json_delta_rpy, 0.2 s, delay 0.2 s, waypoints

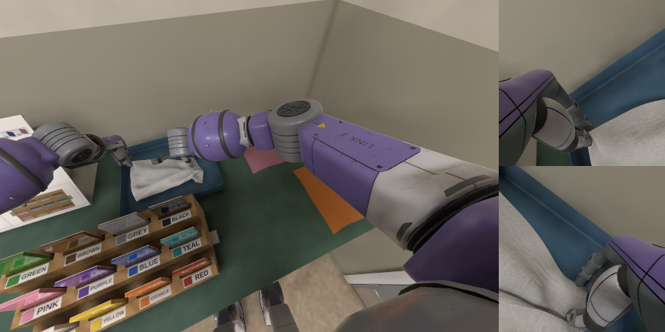R 577 104 26, 1 0 -100, 99 16 1, 32, tips 15 24 124, 21 70 126, 4 70 125, -13 70 122. L 568 284 94, 0 1 -100, -99 -14 0, 0, tips 13 -38 125, 21 -49 125, 4 -48 125, -12 -47 121. Base. Head -15 55. Camera 140 -19 541, 56 -15 -82, -26 -97 0

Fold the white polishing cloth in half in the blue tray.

{"right": {"position": {"x": 0.0, "y": 0.0, "z": -6.0}, "thumb": {"thumb_x": 0.1, "thumb_y": -0.7, "thumb_z": 0.1}, "index": {"index_x": 0.7, "index_y": 0.8, "index_z": 0.0}, "middle": {"middle_x": 0.0, "middle_y": 0.1, "middle_z": 0.0}, "ring": {"ring_x": 0.0, "ring_y": 0.1, "ring_z": 0.0}}, "left": {"position": {"x": 0.2, "y": -0.4, "z": 0.9}, "rotation": {"roll": 0.0, "pitch": 0.1, "yaw": -0.5}, "thumb": {"thumb_x": 3.3, "thumb_y": -18.1, "thumb_z": -6.5}, "index": {"index_x": -1.0, "index_y": 9.5, "index_z": -3.7}, "middle": {"middle_x": 0.5, "middle_y": 4.1, "middle_z": -2.1}, "ring": {"ring_x": 0.0, "ring_y": -0.7, "ring_z": -0.1}}, "base": {"forward": -0.7, "left": 0.0, "turn_left": 0.0}, "head": {"pan": 0.1, "tilt": 0.0}}
